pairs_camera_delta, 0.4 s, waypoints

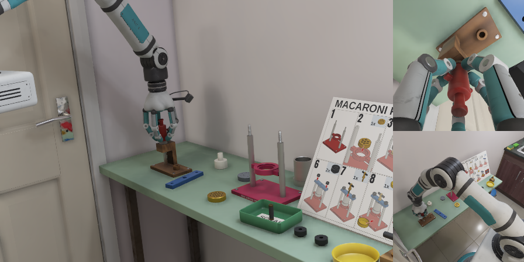R -110 16 1688, 9 96 25, -82 21 -53, 23, tips 0 -20 147, 20 -6 147, 12 16 147, -11 15 147, -18 -6 148. Camera 542, -9 -96 -25

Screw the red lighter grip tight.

position x=+0 y=+1 z=+0 rotation rx=+4.2 ry=+40.8 rz=+10.2 grip=-17 thumb thumb_x=+0 thumb_y=+17 thumb_z=-9 index index_x=-22 index_y=+7 index_z=-13 middle middle_x=-13 middle_y=-18 middle_z=-13 ring ring_x=+14 ring_y=-19 ring_z=-14 little little_x=+24 little_y=+8 little_z=-15
